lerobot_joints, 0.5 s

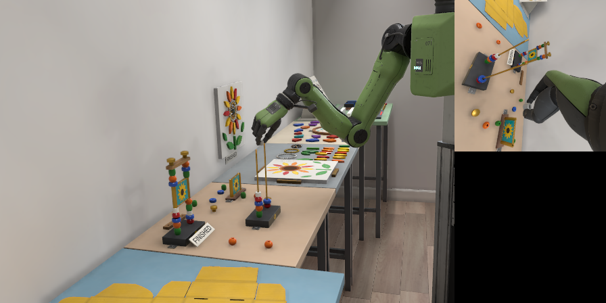R joints 21 11 116 -92 -30, 560 -258 223, 17 -47 -87, 94 34 0, 6, tips 14 31 124, 16 59 125, 7 44 68, -10 41 60. Torso joints 773. Base. Camera 1198 1177 554, -33 -92 -22, -93 35 -6
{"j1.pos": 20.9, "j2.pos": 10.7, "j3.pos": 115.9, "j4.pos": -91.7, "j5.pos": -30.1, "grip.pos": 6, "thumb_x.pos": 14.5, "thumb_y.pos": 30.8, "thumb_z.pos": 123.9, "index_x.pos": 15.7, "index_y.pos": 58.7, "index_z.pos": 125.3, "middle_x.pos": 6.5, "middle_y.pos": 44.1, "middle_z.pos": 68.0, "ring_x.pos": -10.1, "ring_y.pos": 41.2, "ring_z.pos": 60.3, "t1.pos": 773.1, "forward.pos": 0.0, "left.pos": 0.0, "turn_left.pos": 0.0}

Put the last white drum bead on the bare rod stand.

{"j1.pos": 29.2, "j2.pos": 1.2, "j3.pos": 115.5, "j4.pos": -98.5, "j5.pos": -42.3, "grip.pos": 0, "thumb_x.pos": 14.8, "thumb_y.pos": 34.7, "thumb_z.pos": 123.0, "index_x.pos": 16.8, "index_y.pos": 54.1, "index_z.pos": 124.3, "middle_x.pos": 6.5, "middle_y.pos": 44.0, "middle_z.pos": 68.0, "ring_x.pos": -10.1, "ring_y.pos": 41.2, "ring_z.pos": 60.4, "t1.pos": 773.1, "forward.pos": 0.0, "left.pos": 0.0, "turn_left.pos": 0.0}
